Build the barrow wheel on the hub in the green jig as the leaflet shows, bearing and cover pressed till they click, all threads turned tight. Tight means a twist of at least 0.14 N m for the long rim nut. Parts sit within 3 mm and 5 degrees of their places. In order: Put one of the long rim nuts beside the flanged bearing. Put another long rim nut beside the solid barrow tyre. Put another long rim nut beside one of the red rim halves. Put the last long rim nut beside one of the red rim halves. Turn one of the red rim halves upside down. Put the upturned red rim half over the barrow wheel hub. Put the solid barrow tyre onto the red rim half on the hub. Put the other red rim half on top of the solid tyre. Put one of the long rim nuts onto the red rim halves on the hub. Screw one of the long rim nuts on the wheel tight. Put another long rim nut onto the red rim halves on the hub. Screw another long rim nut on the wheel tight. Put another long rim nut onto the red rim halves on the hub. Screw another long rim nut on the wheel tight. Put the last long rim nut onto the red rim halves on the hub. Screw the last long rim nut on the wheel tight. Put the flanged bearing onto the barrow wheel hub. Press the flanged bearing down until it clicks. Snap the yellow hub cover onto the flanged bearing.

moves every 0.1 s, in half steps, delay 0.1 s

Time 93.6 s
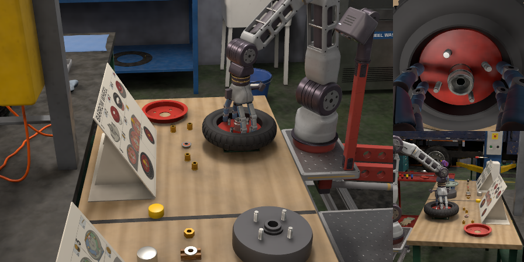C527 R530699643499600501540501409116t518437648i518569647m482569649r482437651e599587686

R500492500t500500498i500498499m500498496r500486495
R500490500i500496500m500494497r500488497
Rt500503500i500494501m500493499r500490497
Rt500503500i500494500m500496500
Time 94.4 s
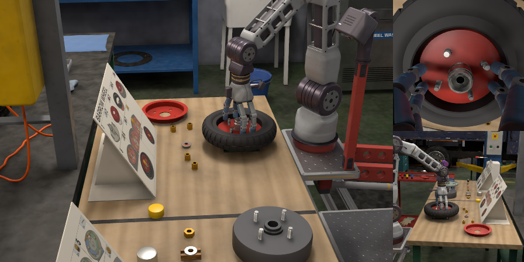C527 R530697643500600501540501409102t518442647i518559647m482559647r482436650e600587687

Rt500527496i500451491m500460490r500543493
Rt500475499i500510497m500536500r500487493
Ri500516497m500554501r500483492
Ri500536498m500562498r500477491
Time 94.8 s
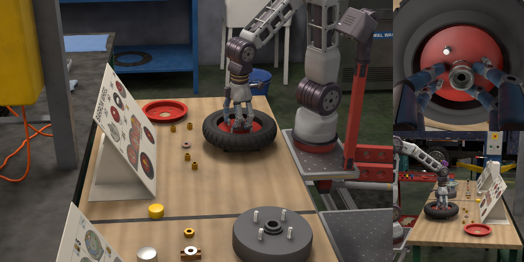C527 R529697643499600501539501408055t518460648i518531647m482528647r482453650e599587687

Ri500539496m500524497r500488497
Ri500542494m500501500r500495500
Rt500499500i500547492m500491502r500495501
Ri500551489r500494500
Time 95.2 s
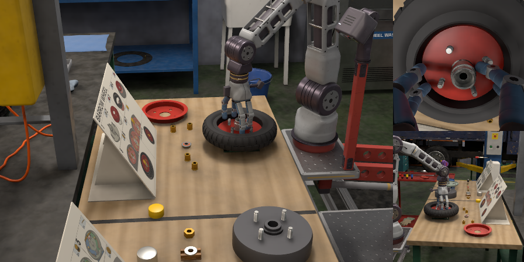C527 R529697643499600500539501408079t518441647i518536648m482566645r482443646e599587687

Ri500554487m500496501r500493500
Ri500558484r500491499
Ri500560481r500490499
R513500495i500561479r500489498
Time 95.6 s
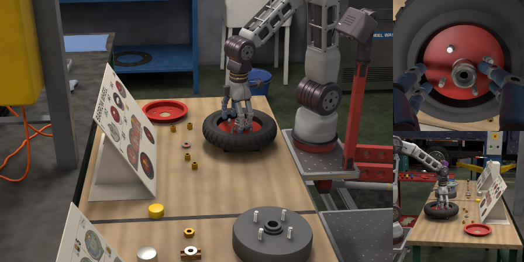C527 R528696644499600500539501408083t518440647i518539649m482561646r482445647e599587687

R513476495i500560479r500487498
R504452502t500503500i500529488m500496500r500493498
R470446524i500486505r500502500
R440460548i500470511r500508501
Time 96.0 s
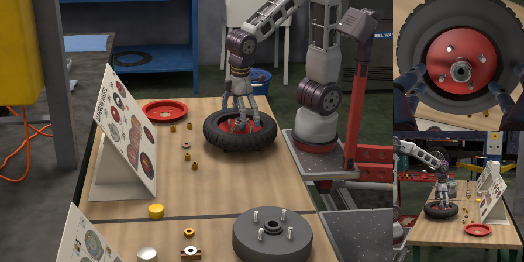C527 R530691643499600501540501408126t518441647i518590635m482560647r482435646e602587688

R415476572i500471510r500507501
R401486584i500481505r500505500
R392494589
R392498591
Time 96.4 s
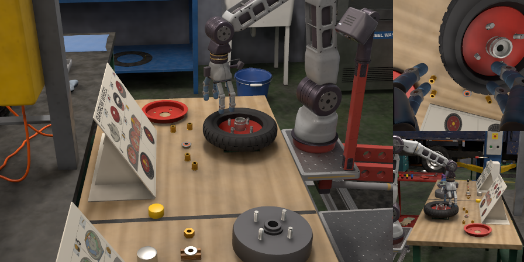C527 R510685659500600500540500409099t518443647i518559646m482556647r482443647e596588687

R392502591500500500500
R392508591
R392520589
R395532588502500501500
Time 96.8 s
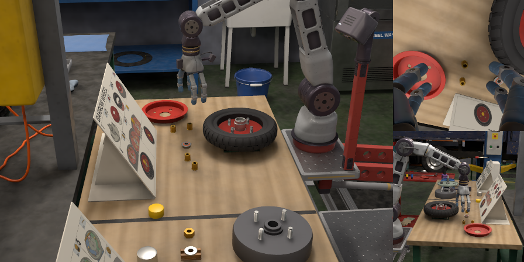C527 R488686679501600500541499409097t518444647i518557646m482556647r482444646e579591688

R403552580
R415568572
R436572553
R459562535
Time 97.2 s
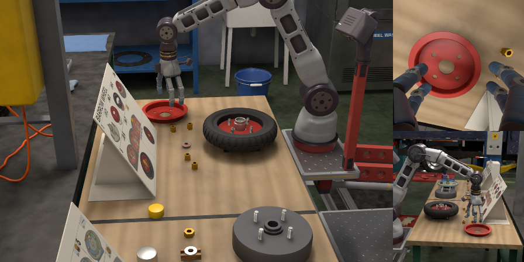C527 R469697695501600500541499409097t518443647i518557647m482556647r482444646e558599692

R480536516
hold
hold
R500500500500498500500
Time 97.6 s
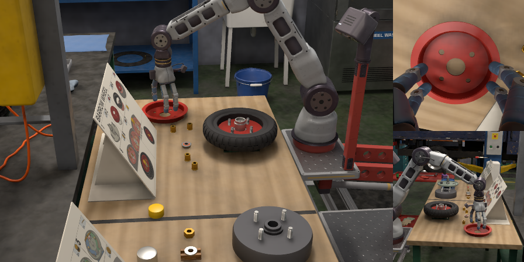C527 R465704698500600500541500409097t518444647i518557647m482556647r482444646e551602694

hold
R500500500500500500500
R500504500
R496520505
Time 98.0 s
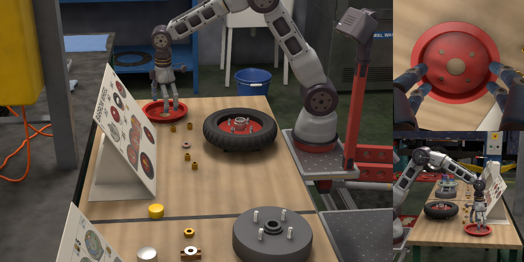C527 R465703698501600500541500409097t518444647i518557647m482556647r482444646e551602694

R494536508500498500500
R497542507
R499536502
R498522499
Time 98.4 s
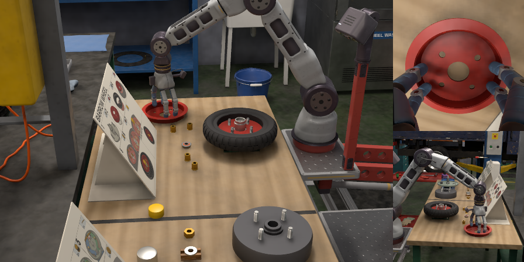C527 R464711700501600500542500409097t518444647i518557647m482556647r482444646e548604694

Rt500497500i500503500m500503500r500497500
R500500500499502502500t500493500i500507500m500507500r500493500
R500500500499504502500t500490500i500510500m500510500r500490500
R500500500500504500500t500491500i500511500m500512500r500488500
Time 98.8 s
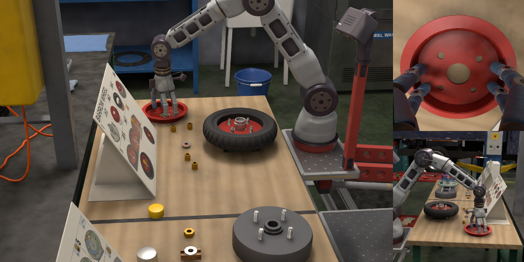C527 R464712700500600500541500409104t518439647i518559647m482559647r482442647e547605694

Rt500491499i500512499m500513499r500486499
Rt500490498i500513498m500514497r500485497
Rt500489497i500514496m500515496r500484496
Rt500487496i500515495m500517494r500483494
Rt500486496i500517495m500518494r500481494
Rt501484495i500518494m500520493r500480493
Rt501483495i500520493m500521492r500478492
Ri500521492m500523491r500477491
